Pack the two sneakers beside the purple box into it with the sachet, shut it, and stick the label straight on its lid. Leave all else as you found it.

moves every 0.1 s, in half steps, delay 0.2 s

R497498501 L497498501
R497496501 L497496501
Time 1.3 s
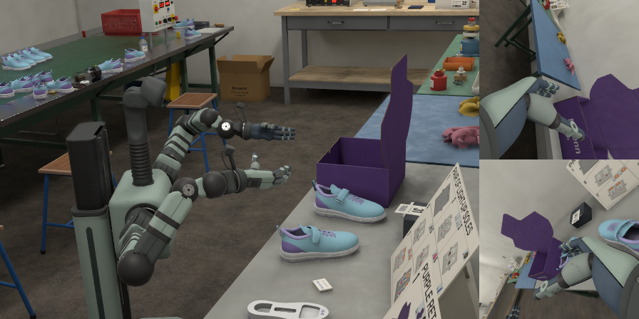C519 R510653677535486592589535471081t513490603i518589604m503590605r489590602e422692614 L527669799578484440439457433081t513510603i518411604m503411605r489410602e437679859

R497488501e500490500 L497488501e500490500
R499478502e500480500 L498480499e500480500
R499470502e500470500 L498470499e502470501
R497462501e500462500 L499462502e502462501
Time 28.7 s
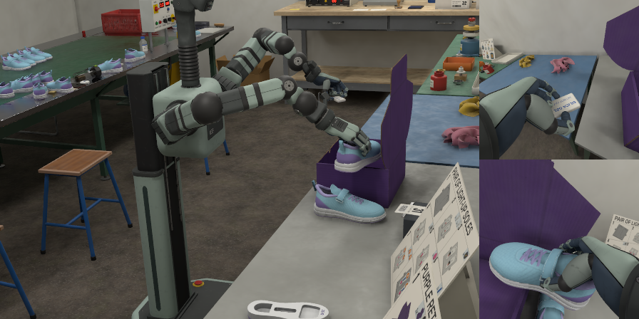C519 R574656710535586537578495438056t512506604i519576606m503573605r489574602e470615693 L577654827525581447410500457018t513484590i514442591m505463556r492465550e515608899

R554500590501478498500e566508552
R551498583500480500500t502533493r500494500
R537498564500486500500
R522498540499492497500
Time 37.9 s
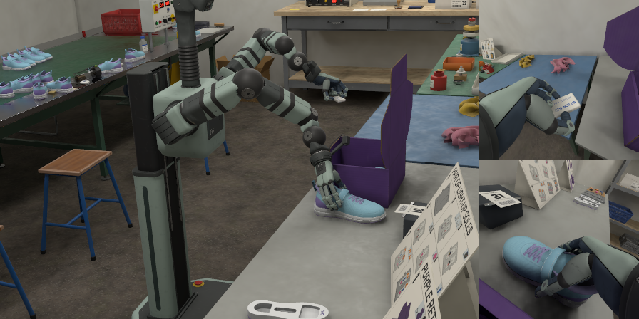C519 R561693702551585487464507407079t512494605i518585606m503587605r490588603e497609729 L577654827525581447410500457018t513484590i514442591m505463556r492465550e515608899

Rt500503500i500497500m500495500r500496500
Ri500497500m500495500r500496500
Rt500498500i500497500m500495500r500496500
Ri500497500m500495500r500496500
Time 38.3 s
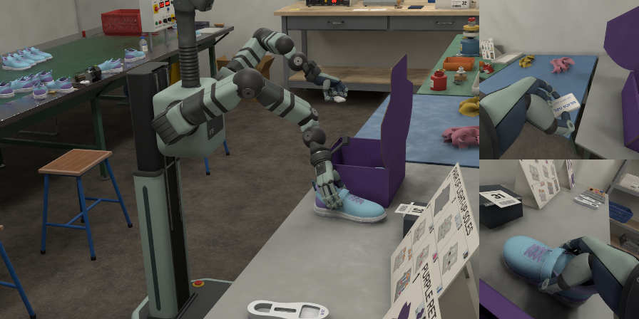C519 R561693702551585487464508407069t512499605i517580606m503581605r490582602e497609729 L577654827525581447410500457018t513484590i514442591m505463556r492465550e515608899

Ri500497500m500495500r500496500
Ri500497500m500501500r500496500
Rt500499500i500497500r500496500
Ri500497500r500496500
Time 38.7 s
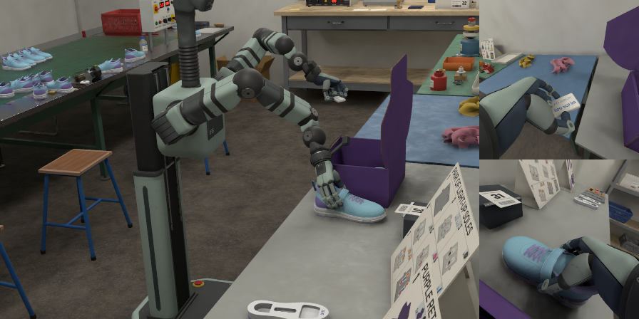C519 R561693702551585487464507407066t512497605i517576606m503576605r490577602e497609729 L577654827525581447410500457018t513484590i514442591m505463556r492465550e515608899

Rt501504501i500499500m500498500r499500500
Rt501518502i500493500m500494500r500498500
Rt501531499i500486499m500490499r500496500
Rt501534498i500483499m500491499r501495500
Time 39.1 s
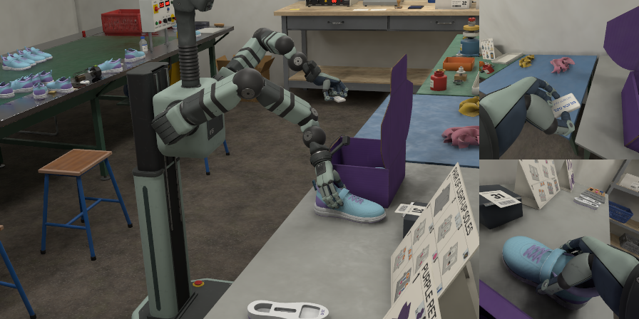C519 R561693702551585487464508407066t512496605i517574606m503577605r489574602e497609729 L577654827525581447410500457018t513484590i514442591m505463556r492465550e515608899

Rt501533497i500482498m500490499r500494500
hold
R498500499500502500500
hold
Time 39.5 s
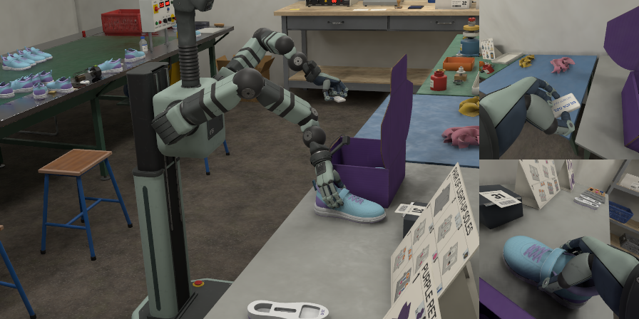C519 R561693703551585487464508407061t513500605i518572606m504575605r489574602e497609729 L577654827525581447410500457018t513484590i514442591m505463556r492465550e515608899

R498498499500500500500
hold
hold
hold
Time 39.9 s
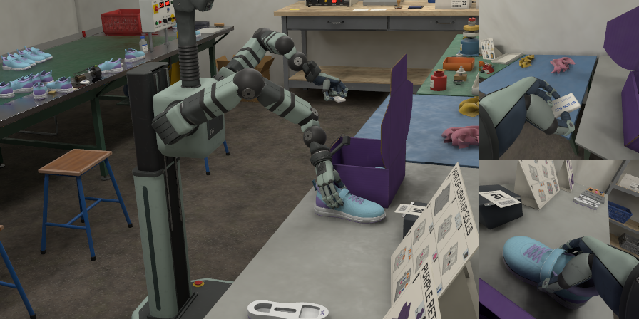C519 R561693702550585487464507407061t512500605i518572605m503574605r489574602e497610729 L577654827525581447410500457018t513484590i514442591m505463556r492465550e515608899

R497490498
R496480500
R494458501500498500500
R492436505500494500500
R486412507500486500500
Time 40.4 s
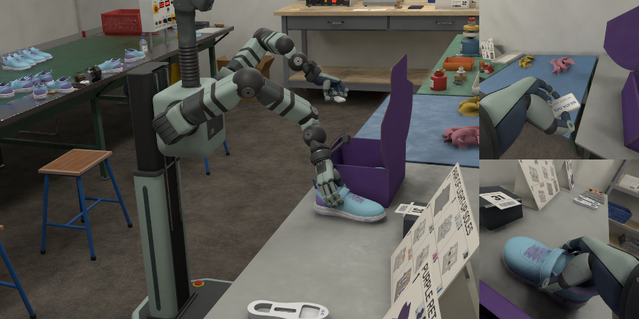C519 R561692702550586487464507407061t513500605i518572605m503574605r489574602e497608729 L577654827525581447410500457018t513484590i514442591m505463556r492465550e515608899

R481398511500480500500
R479392515501478498500
R480396516500478500500
R488418519500474500500
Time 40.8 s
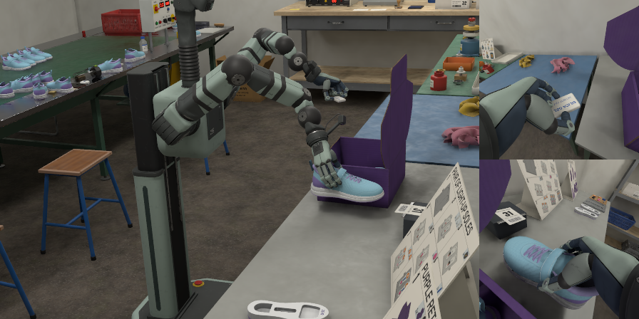C519 R559675704551586492472507404061t513500605i518572605m503574605r489574602e488597728 L577654827525581447410500457018t513484590i514442591m505463556r492465550e515608899

R497444524500470500500
R503468528500468500500
R507482533500466500500
R511490535500464500500
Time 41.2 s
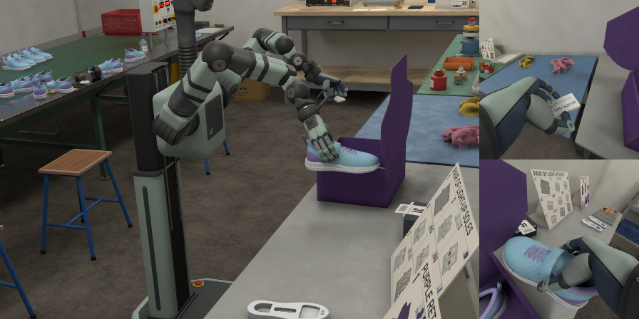C519 R557657709552585502491507401061t513500605i518572605m503574605r489574602e475587727 L577654827525581447410500457018t513484590i514442591m505463556r492465550e515608899

R512496536500464500500
R512498536501464498500
R513500535499462497500
R513500535500462500500
